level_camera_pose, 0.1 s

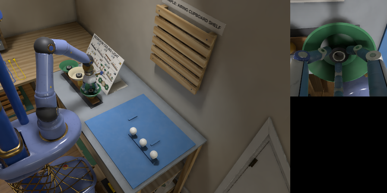R -283 1099 1149, 0 100 0, 12 0 -99, 38, tips 0 -26 146, 24 14 146, -24 13 146. Base. Camera 1200, 6 70 71, 100 -8 0
R429775537500600500512500401038t500500500i500500500m500500500 B500500500

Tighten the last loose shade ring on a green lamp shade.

R429775537500600500459500409023t500507497i490495496m510494496
